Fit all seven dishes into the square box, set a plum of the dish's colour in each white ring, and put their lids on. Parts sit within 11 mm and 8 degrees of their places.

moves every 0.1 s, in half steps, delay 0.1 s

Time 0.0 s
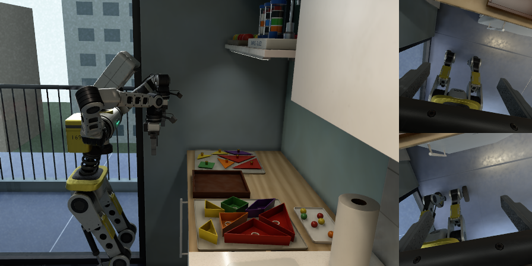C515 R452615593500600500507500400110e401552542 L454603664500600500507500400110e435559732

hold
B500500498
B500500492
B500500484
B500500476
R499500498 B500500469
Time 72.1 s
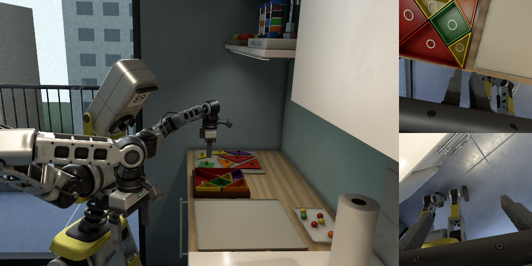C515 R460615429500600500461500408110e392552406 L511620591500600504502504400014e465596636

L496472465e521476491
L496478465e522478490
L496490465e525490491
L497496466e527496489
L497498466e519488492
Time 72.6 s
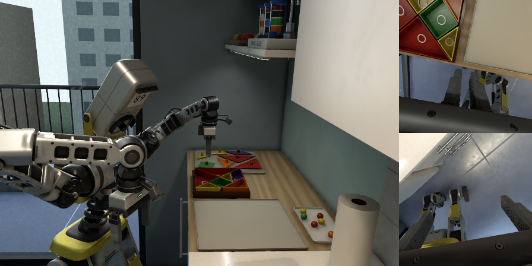C515 R460615429500600500461500408110e392552406 L510615582500600504502504400014e472590633

L496498465e510474493
L496496465e497450492
L493496447497500499500e487410480
L489498418e494382458
L487500401
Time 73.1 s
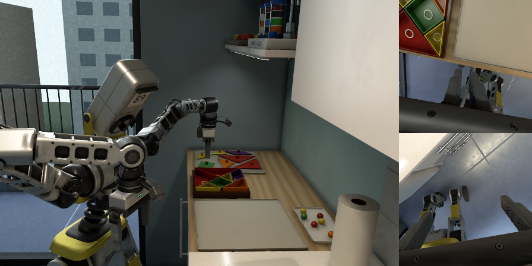C515 R460615429500600500461500408110e392552406 L508614570500600503503503400014e473578630

L488502395e528406431
L486504396496500501500
L484506397
L486508396
L487514398e548468417
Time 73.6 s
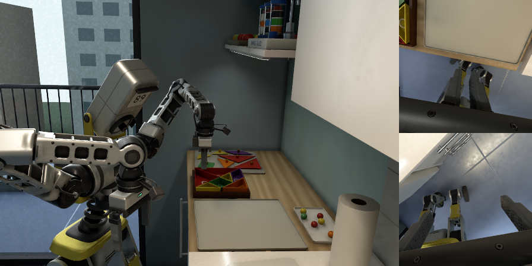C515 R460615429500600500461500408110e392552406 L504615541500600502502502400014e479551610

L490518413497500499500e558498435
L493516432e553512453
L495510460e535512474
L499504484497498499500e513506494
hold
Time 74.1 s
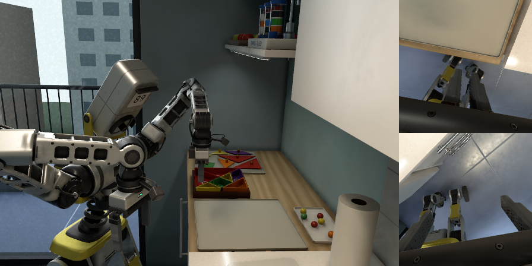C515 R460615429500600500461500408110e392552406 L502619523500600501502501400014e492549592

hold
hold
B500500502
B500500506
B500500513
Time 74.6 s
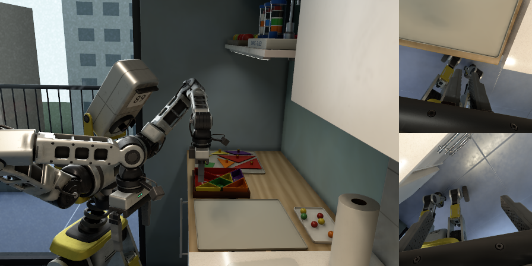C515 R460615429500600500461500408110e392552406 L502619523500600500503500400014e492549593

B500500519
B500500525
B500500531
B501500537
R501500502 L499500503 B501500542
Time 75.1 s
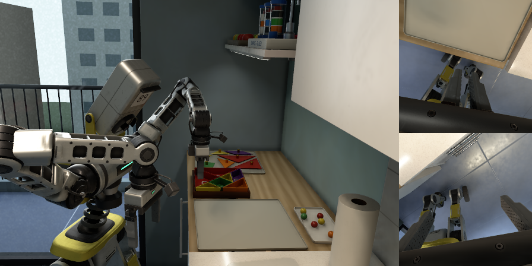C515 R468615434500600500470500405110e401552405 L501619532500600500512500401014e486549599

B501500547
B500500552
B500500557
B500500561
B501500565
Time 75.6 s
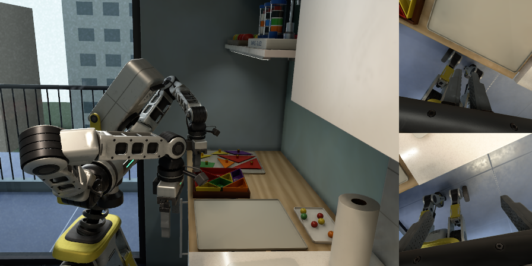C515 R484615446500600500489500401110e423552405 L497619549500600500532500405014e469549611

B501500569
B501500572
R501500502 B501500575
B501500578
B501500580
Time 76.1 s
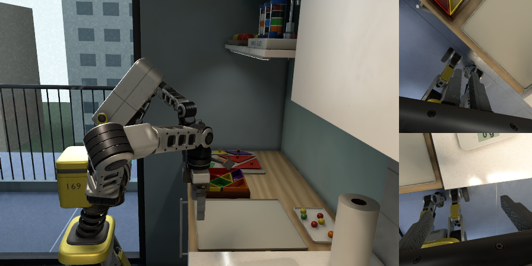C515 R501615468500600500517500401110e453551411 L486619570500600500556500417014e443549623

B500500582
B500500583
B501500584
B501500584
B501500584
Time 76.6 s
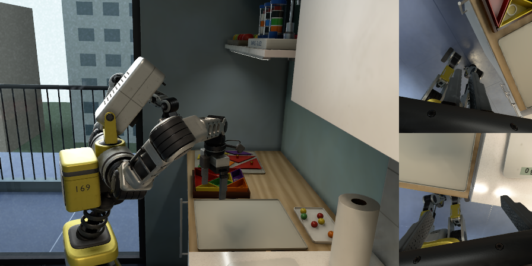C515 R513615498500600500547500412110e484551429 L466619590500600500579500439014e409549627

B501500584
B501500583
B501500582
B501500580
B501500578
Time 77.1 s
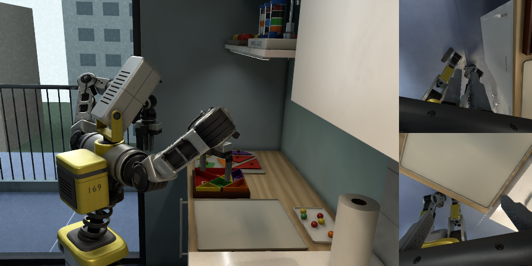C515 R514615531500600500572500431110e509551456 L441619603500600500594500467014e375549620

B501500575
B500500572
B500501568
B501501564
B501500561
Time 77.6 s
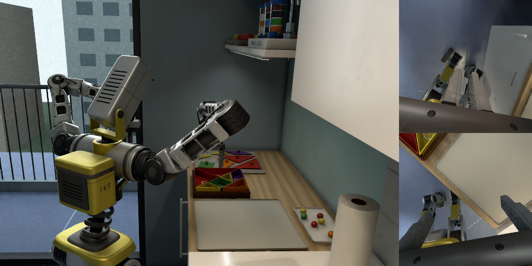C515 R507615558500600500588500453110e523551485 L417619608500600500600500494014e348549605

R502500499 B501499557
B500500551
B500500546
B500500541
B501500536
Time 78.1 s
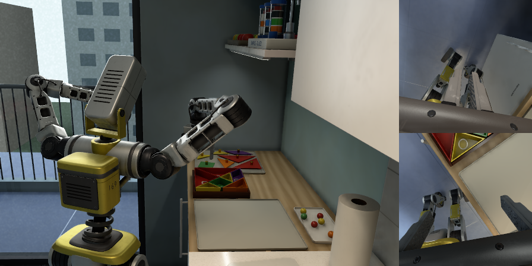C515 R498615576500600500596500472110e528551509 L399619607500600500599500514014e332549590

B501500530
B500500524
B500500518
R501500497 L503500501 B500500512
R502500499 B500500506
